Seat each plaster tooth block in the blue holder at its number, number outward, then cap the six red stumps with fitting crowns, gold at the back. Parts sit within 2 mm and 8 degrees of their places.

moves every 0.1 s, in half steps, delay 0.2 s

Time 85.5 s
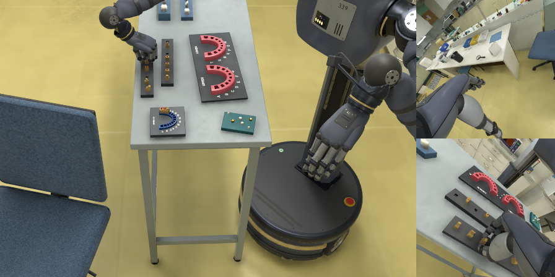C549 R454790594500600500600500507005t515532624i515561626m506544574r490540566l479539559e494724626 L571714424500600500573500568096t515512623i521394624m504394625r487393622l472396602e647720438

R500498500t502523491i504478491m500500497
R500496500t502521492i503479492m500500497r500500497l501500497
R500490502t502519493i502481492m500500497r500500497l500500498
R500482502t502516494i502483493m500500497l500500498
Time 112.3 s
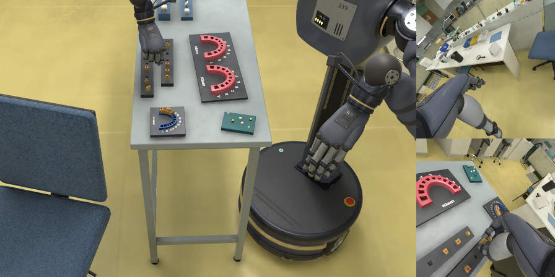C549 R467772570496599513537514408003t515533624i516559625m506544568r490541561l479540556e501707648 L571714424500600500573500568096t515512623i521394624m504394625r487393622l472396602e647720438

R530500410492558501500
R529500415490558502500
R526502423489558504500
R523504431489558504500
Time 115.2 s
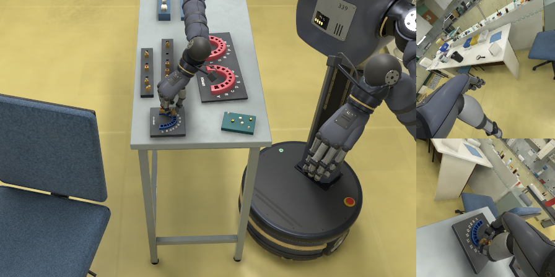C549 R481786527499600498417498444003t515533624i516559625m506544568r490541561l479540556e498735623 L571714424500600500573500568096t515512623i521394624m504394625r487393622l472396602e647720438

R500504500
R500504500
hold
hold
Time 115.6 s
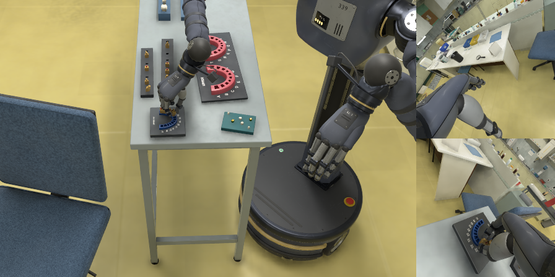C549 R481786527499600498418498443003t515533624i516559625m506544568r490541561l479540556e498735623 L571714424500600500573500568096t515512623i521394624m504394625r487393622l472396602e647720438

hold
R500504500
R500508500
R500508500
R500504500
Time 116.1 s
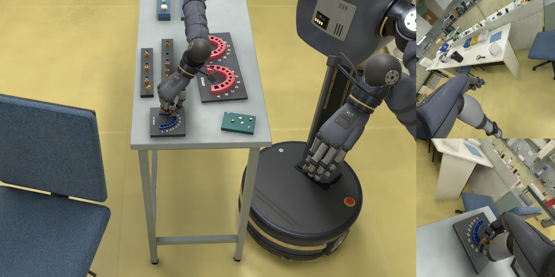C549 R481787527499600498418498443003t515533624i516559625m506544568r490541561l479540556e498735623 L571714424500600500573500568096t515512623i521394624m504394625r487393622l472396602e647720438

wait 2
Rt500502500i500499500
Rt500499500i500499500
Rt500498500i500501500
Rt500497500i500503500
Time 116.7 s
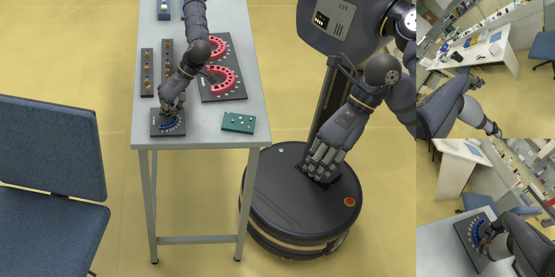C549 R481788527499600498418498443004t515533624i516559626m506544568r490541561l479540556e498736623 L571714424500600500573500568096t515512623i521394624m504394625r487393622l472396602e647720438

Rt500496500i499504500
Ri499505500
Rm500500502r500500502l500500502
Rm500499503r500499503
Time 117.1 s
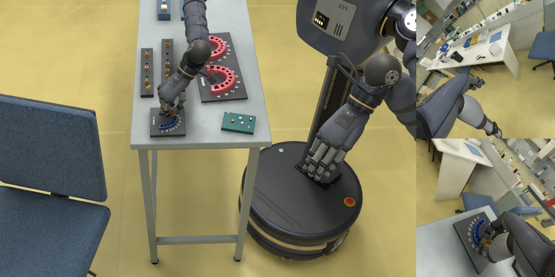C549 R481788527499600498418498443009t514529624i515562626m506544569r490541561l479540556e498736623 L571714424500600500573500568096t515512623i521394624m504394625r487393622l472396602e647720438

Rm500499504r500499503
Ri500501500m500500502r500500502l500500502
Rm500500502r500500502
Rm500501502l500499501
hold
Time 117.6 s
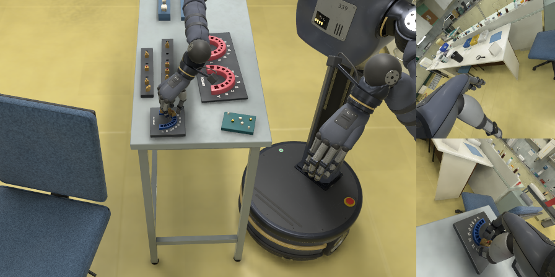C549 R481788527499600498418498443011t514528624i515565626m506543572r490540565l479540558e498736623 L571714424500600500573500568096t515512623i521394624m504394625r487393622l472396602e647720438

Rl500499501
hold
R500492500
R500480500
R499464504500502500500
R501450508500506500500e490476502
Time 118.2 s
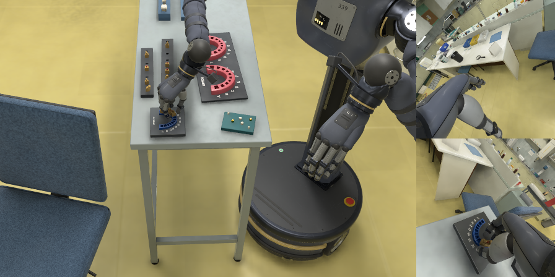C549 R481787527499600498418498443012t514528624i515566626m506544574r490540566l479539560e498736623 L571714424500600500573500568096t515512623i521394624m504394625r487393622l472396602e647720438

R498444526500512500500
R494448550500514498500
R492460578500514498500
R490476602502514500500
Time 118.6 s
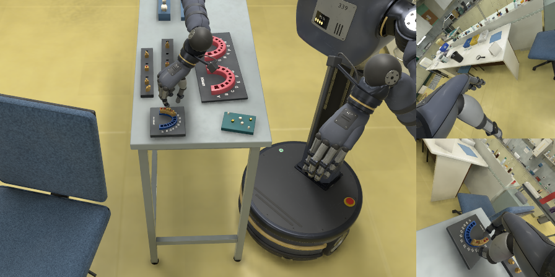C549 R480776531499600498414498449012t514528624i515566626m506544574r490540566l479539560e497731625 L571714424500600500573500568096t515512623i521394624m504394625r487393622l472396602e647720438

R488490616502514500500
R487496621500514498500
R487498623500514498500
R487500623500514500500
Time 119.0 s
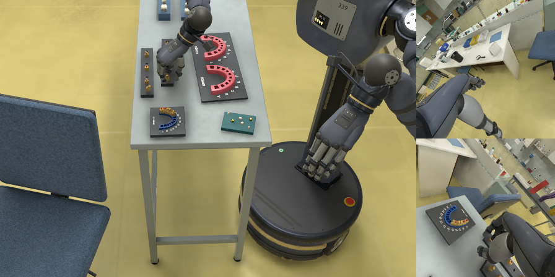C549 R478772553498600499409498458012t514528624i515566626m506544574r490540566l479539560e500718643 L571714425500600500573500568096t515512623i521394624m504394625r487393622l472396602e647720438

R487500621502514500500
R489500622502514498500e554378541
R488500620500514498500
R489498614500514498500
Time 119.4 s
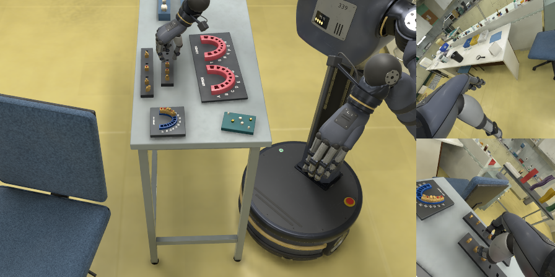C549 R475772580499600499405498468012t514528624i515566626m506544574r490540566l479539560e510690659 L571714424500600500573500568096t515512623i521394624m504394625r487393622l472396602e647720438

R490500604502514500500
R490504594502514500500
R491512582500514498500
R491522571500514498500
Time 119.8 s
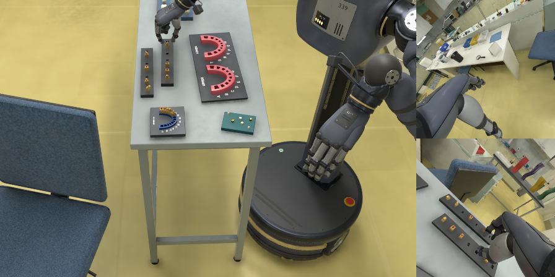C549 R473772603499600500403499478012t514528624i515566626m506544574r490540566l479539560e521671663 L571714424500600500573500568096t515512623i521394624m504394625r487393622l472396602e647720438

R494530554500514500500
R496536538502514500500
R497538522502514500500
R498534510500512500500
